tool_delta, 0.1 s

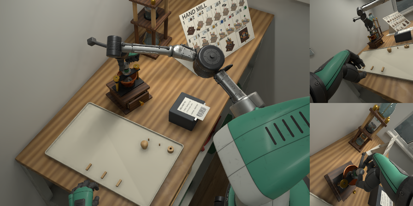R -123 956 965, -2 100 1, 38 -1 93, 11, tips 17 28 107, 18 64 108, 6 45 62, -10 43 55, -22 42 51. L -201 1036 452, 13 83 54, 20 51 -84, 16, tips 15 -32 124, 21 -62 125, 4 -62 125, -13 -63 122, -28 -65 109. Base. Camera 2004, -1 78 63, 100 1 0

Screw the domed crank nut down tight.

R500499502500499520489t500501499i500497499m500500500r500499500l500500500 L500500500500500500501t500500500i500500500m500499500r500499500l500501500 B500500500
